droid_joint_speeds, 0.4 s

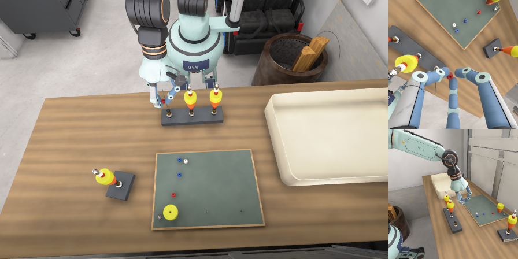R joints 15 6 97 3 51 61, 489 -124 212, 25 -7 -97, 21 -97 12, 13, tips 0 -17 146, 10 6 145, -12 7 146. Torso joints 206. Base. Camera 842 -24 689, -46 -1 -89, 5 100 -4

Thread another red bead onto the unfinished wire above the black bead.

[0.09, -0.35, 0.42, 0.04, -0.07, -0.15, 0.93, 0.000, 0.000, 0.000, 0.000, 0.000, 0.000, 0.000, 0.000, 0.000, 0.000, 0.000, 0.000, 0.000]
